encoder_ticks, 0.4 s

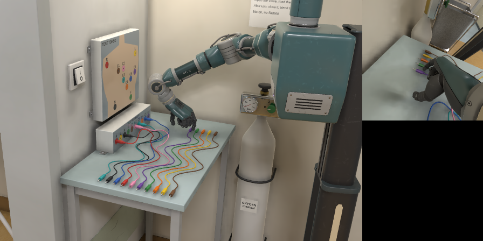R joints 63 62 -92 67 -98 97 26, 396 -513 26, 1 -35 -94, -98 19 -8, 48, tips 15 4 123, 15 90 125, 6 43 74, -10 40 66, -22 40 59. Torso joints 751. Base. Camera 222 1074 656, 11 -93 -36, -99 -13 4
2764,2756,1000,2815,933,3157,2338,48,15,4,123,15,90,125,6,43,74,-10,40,66,-22,40,59,751,0,0,2048

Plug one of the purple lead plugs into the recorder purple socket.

2760,2754,999,2812,932,3153,2338,48,15,3,123,15,88,123,6,43,74,-10,41,66,-22,40,60,751,0,0,2048
